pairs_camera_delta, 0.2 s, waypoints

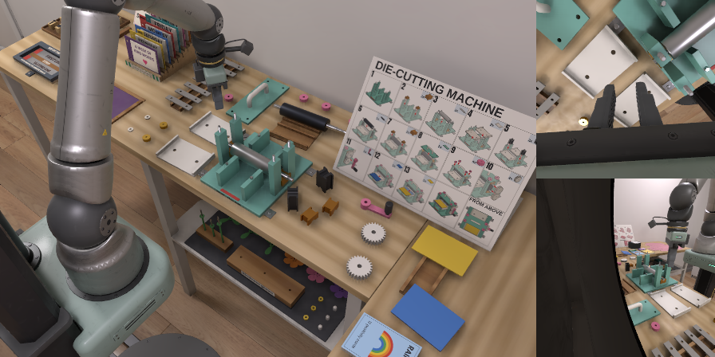R -127 -197 1297, 5 67 74, 24 72 -66, 23. Camera 981, -5 -67 -74

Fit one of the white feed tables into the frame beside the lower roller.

position x=-30 y=-7 z=+50 rotation rx=-0.8 ry=-11.0 rz=-12.2
